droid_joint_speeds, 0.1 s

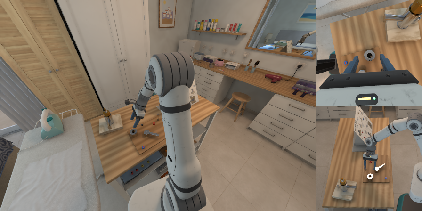R joints -1 20 115 35 53 63, 514 108 141, -4 45 -89, 100 7 -1, 65. Torso joints 501. Base. Camera 4 120 683, 72 -27 -64, -35 -94 0

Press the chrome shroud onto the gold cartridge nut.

[0.43, 0.02, 0.77, 1.71, -0.40, -1.01, 0.41, 0.000, 0.000, 0.000, 0.00]
